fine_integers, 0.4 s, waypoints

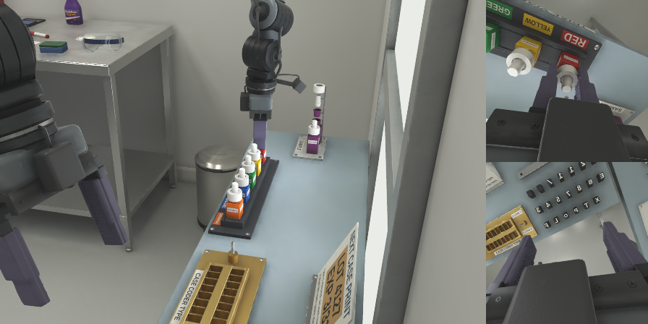R 380 -275 271, 34 0 -94, 0 -100 0, 94. L 218 430 77, 0 -1 -100, -46 89 -1, 27. Base. Camera 713 -544 586, -43 78 -46, 87 49 1
37953,-27471,27127,30890,-20,5462,9400,21807,43015,7681,-7354,30539,-101,2743,0,0,0

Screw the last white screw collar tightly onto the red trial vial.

37950,-27430,27136,30893,-21,5461,9400,21728,43055,7670,5912,30860,-121,1484,-3,-8,1
